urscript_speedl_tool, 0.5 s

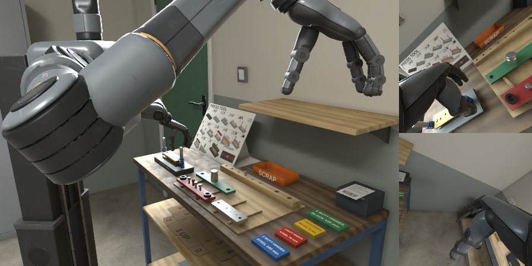R 197 63 482, 0 100 0, 100 0 -9, 96, tips 17 -13 122, 29 106 123, 6 107 125, -18 107 121. L -100 434 1349, 1 100 -1, -86 0 -51, 60, tips 17 -8 124, 27 -85 125, 6 -85 125, -16 -86 121. Base. Camera 590, -1 27 96, 100 3 0

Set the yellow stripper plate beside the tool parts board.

speedl(in_tool([0.000, 0.000, 0.000, 0.00, 0.00, 0.00]), a=5) # right
rq_move(0) # right
set_thumb([0.000, 0.000, 0.000]) # right
set_index([0.000, 0.000, 0.000]) # right
set_middle([0.000, 0.000, 0.000]) # right
set_ring([0.000, 0.000, 0.000]) # right
speedl(in_tool([-0.190, -0.037, 0.029, 0.01, -0.01, -0.01]), a=5) # left
rq_move(95) # left
set_thumb([0.000, 0.000, 0.000]) # left
set_index([0.000, 0.000, 0.000]) # left
set_middle([0.000, 0.000, 0.000]) # left
set_ring([0.000, 0.000, 0.000]) # left
set_base([0.000, 0.000, 0.000])
